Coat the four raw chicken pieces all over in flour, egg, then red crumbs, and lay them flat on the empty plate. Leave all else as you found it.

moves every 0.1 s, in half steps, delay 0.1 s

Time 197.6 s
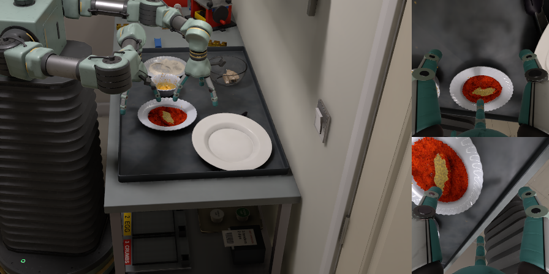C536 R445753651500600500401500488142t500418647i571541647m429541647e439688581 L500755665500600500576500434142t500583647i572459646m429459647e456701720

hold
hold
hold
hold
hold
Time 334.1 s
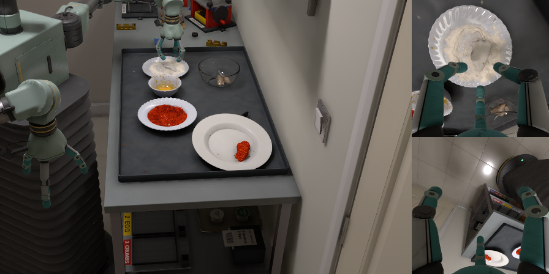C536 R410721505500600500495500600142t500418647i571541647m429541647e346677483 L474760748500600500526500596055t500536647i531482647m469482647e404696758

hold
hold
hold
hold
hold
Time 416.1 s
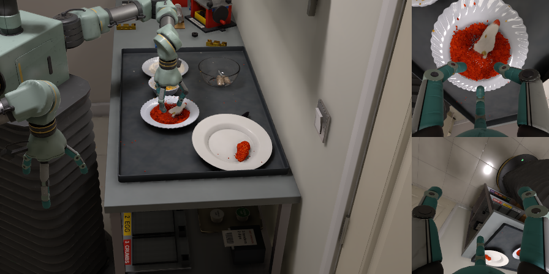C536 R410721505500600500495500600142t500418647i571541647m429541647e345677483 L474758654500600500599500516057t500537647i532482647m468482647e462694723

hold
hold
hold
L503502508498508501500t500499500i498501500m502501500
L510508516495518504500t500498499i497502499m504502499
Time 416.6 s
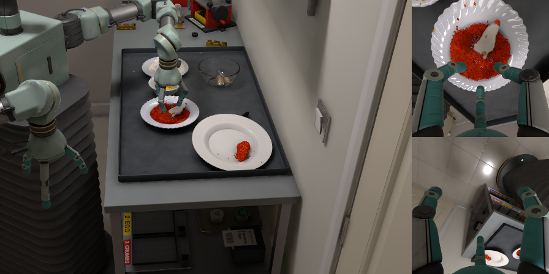C536 R410721505500600500495500600142t500418647i571541647m429541647e345677483 L474758654500600500599500516057t500537647i532482647m468482647e462695724

L519518532488534508500t500499500i499501500m502501500
L527526544482550510500t500498500i498501500m503502499
L532532552481556513500m500500501
L532534551480556511500i497501500m503502500
L523534539486542509500t500501500i500500501m499500500
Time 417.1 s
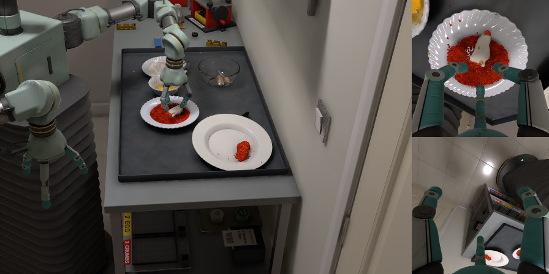C536 R410721505500600500495500600142t500418647i571541647m429541647e345677483 L478762660494600493600506492051t500534646i529483646m472484646e457696730

L515532525491528505500t500499500
L506526511i501500500
L499520504498506501500t500497500i496503499m504502500
L496512501t500489500i495503499m509505500
L496508499m506503500
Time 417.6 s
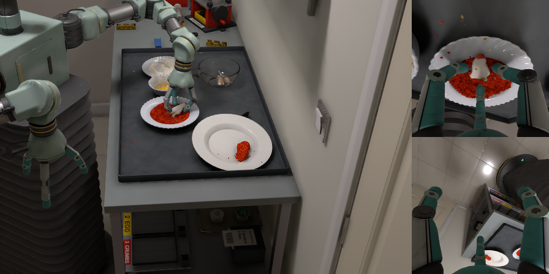C536 R410721505500600500495500600142t500418647i571541647m429541647e345677483 L481768665487599488596509472049t500533646i529484647m472484646e454698732

L495506497t500496500i496502500m504502500
L495506497t500498500i496502500m503501500
L495506497497500503500
L495504497494500506500t500499500i499500500m501500500
L494502496487500511500t500498499i498501499m503502499
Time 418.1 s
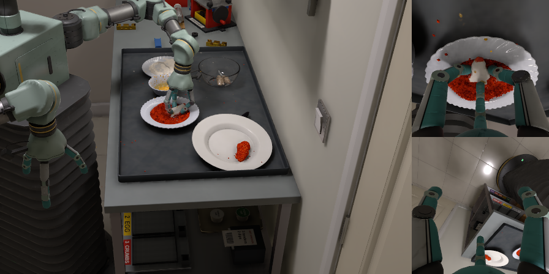C536 R410721505500600500495500600142t500418647i571541647m429541647e345677483 L481770664487598488595509472034t500524646i523487646m479488647e454699732

L492500494482500516500
L489498493478500522500
L486498490475500527500i498501500
L484496489475500525500
L482496485478500522500t500499500
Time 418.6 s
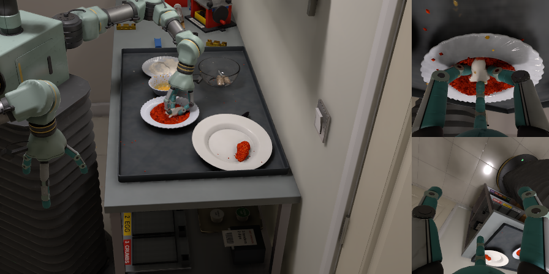C536 R410721505500600500495500600142t500418647i571541647m429541647e345677483 L479771663475594477594517470031t500523646i522487646m481489646e454700733

L480496485t500501500i501500500m499499500
L482496483t500506500i504498500m494496500e505496496
L485494488t500509501i506497501m491495501
L491490492498500501500
L496484499i503498500
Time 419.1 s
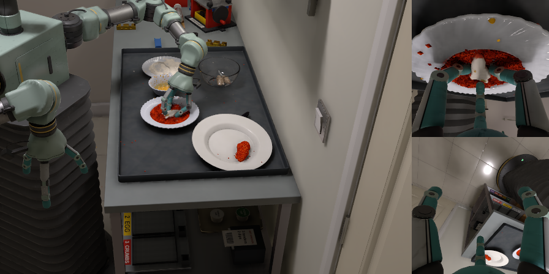C536 R410721505500600500495500600142t500418647i571541647m429541647e345677483 L476770660466588468592523468039t500528646i524486646m477487646e454701733

L499476503500498500500t500501500i501500500m499499500
L503464503506496498500
L505456503513490496500t500499500
L508460497533476491500
L508468493552462487500
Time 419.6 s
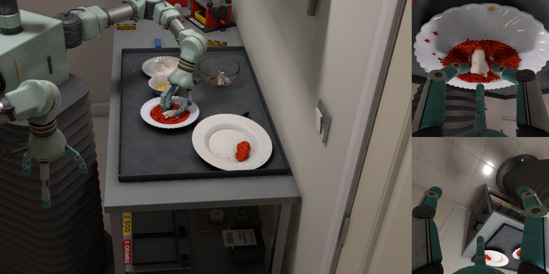C536 R410721505500600500495500600142t500418647i571541647m429541647e345677483 L476766660468589469593523470046t500531647i527485647m473484647e453699733

L510476486572450482500
L511480484579444478500
L509484484569450479500
L506488487553462482500
L502492493532476489500
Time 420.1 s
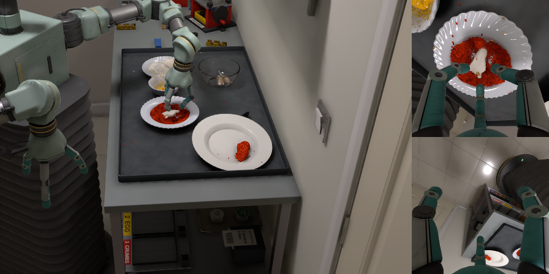C536 R410721505500600500495500600142t500418647i571541647m429541647e345677483 L479761659483598503598517510046t500531647i527485647m473484647e463695722

hold
hold
L499498503
hold
hold
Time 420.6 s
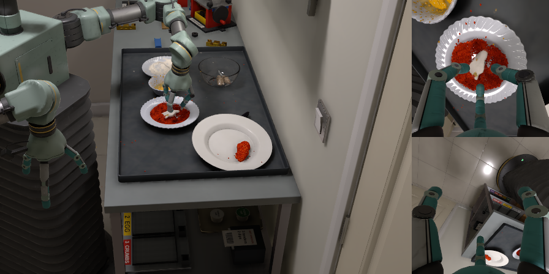C536 R410721505500600500495500600142t500418647i571541647m429541647e345677483 L479761658487598515597510522046t500531647i527485647m473484647e467693716

hold
hold
hold
hold
hold
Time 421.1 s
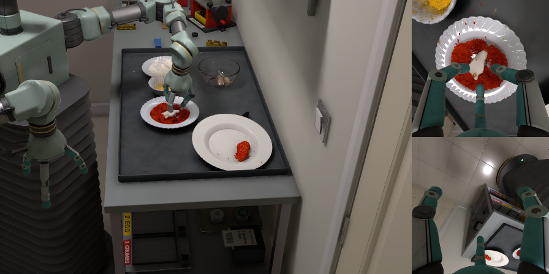C536 R410721505500600500495500600142t500418647i571541647m429541647e345677483 L479761658486598515597510522046t500531647i527485647m473484647e467693716

hold
hold
hold
hold
hold
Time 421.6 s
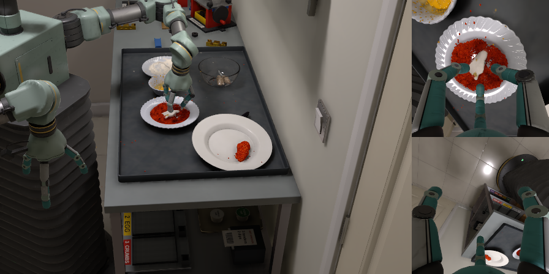C536 R410721505500600500495500600142t500418647i571541647m429541647e345677483 L479761658486598515597510522046t500531647i527485647m473484647e467693716

L497508499506498504500t500497499i496502499m503502499e512496479
L497518497510496509500t500496499i495503499m504503499
L497534492515496514500t500498499i497501499m502502499
L497542491516494516500t500501501i501499501m499500501
L497542492513496513500i502499501
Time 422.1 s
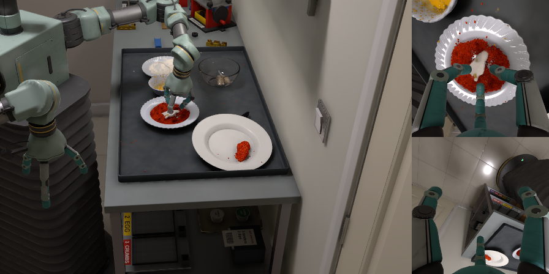C536 R410721505500600500495500600142t500418647i571541647m429541647e345677483 L479763658482597519596513524038t500528646i524487646m476486646e469693713

L497536497m499499501
L496522501499500498500
L495512504490500491500
L496506506484500482500
L496504506478500478500
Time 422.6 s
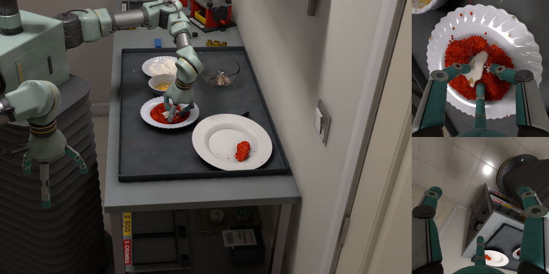C536 R410721505500600500495500600142t500418647i571541647m429541647e345677483 L479770657478595523595516526042t500529647i525486647m475486647e471696709

L495504504478500480500
L496502501482500485500
hold
hold
hold
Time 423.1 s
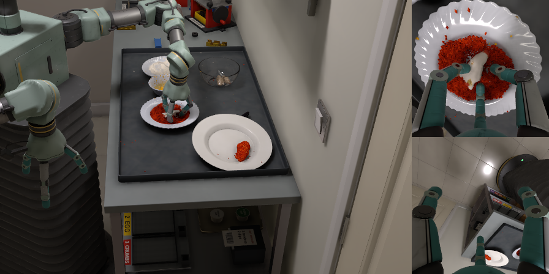C536 R410721505500600500495500600142t500418647i571541647m429541647e345677483 L479771657489599511597508525043t500529647i526485647m475486647e466698717

L498498501499500498500i499500499
Li498500499
hold
hold
hold
